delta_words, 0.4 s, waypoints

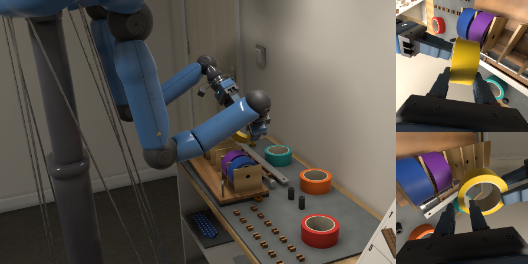R 143 602 1485, -1 70 71, -22 -69 68, 32. L 112 566 1579, 49 70 -53, -23 69 69, 48. Base. Camera 814, -2 37 93, 100 7 0

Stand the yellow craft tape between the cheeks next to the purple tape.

R right 13 up 4 near 33 tipnear 10 cw 2 tipright 7 L left 12 up 1 near 10 tipaway 15 ccw 1 tipleft 2 close 10 B500500500
